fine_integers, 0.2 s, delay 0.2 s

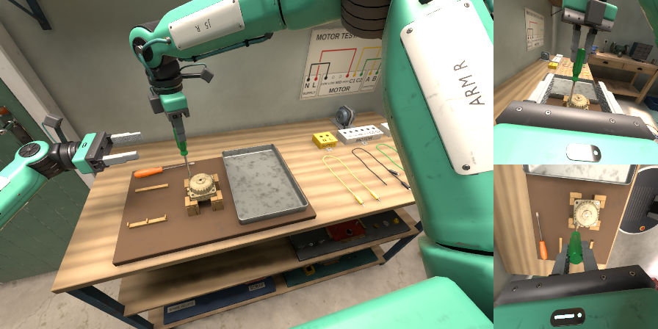R 612 35 278, 1 1 -100, -97 -26 -1, 21. L 619 152 258, 0 -100 2, -100 0 0, 75. Base. Camera 136 -19 582, 71 -19 -68, -26 -97 0
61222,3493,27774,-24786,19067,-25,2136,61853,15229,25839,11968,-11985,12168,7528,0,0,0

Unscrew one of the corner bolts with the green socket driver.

61111,3747,26580,-22469,21793,-11,0,61804,15256,25865,11967,-11991,12169,7528,-3,8,1
